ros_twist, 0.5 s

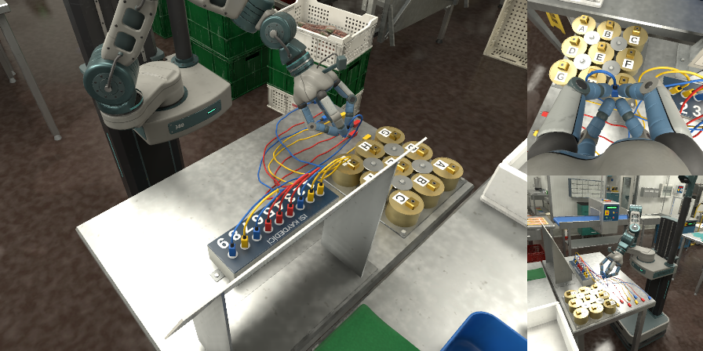R 562 199 129, 65 17 -74, -33 -81 -48, 14, tips 0 -20 156, 19 0 156, 0 13 153, -13 0 153. Base. Camera 1009 -427 717, -53 46 -71, 66 75 -1

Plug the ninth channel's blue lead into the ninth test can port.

twist: {linear: {x: 0.043, y: -0.009, z: -0.016}, angular: {x: -0.02, y: 0.02, z: 0.00}}
gripper: {position: 0.011}
thumb: {thumb_x: 0.000, thumb_y: 0.000, thumb_z: 0.000}
index: {index_x: 0.000, index_y: 0.000, index_z: 0.000}
middle: {middle_x: 0.000, middle_y: 0.000, middle_z: 0.000}
ring: {ring_x: 0.000, ring_y: 0.000, ring_z: 0.000}
cmd_vel: {linear: {x: 0.000, y: 0.000}, angular: {z: 0.000}}
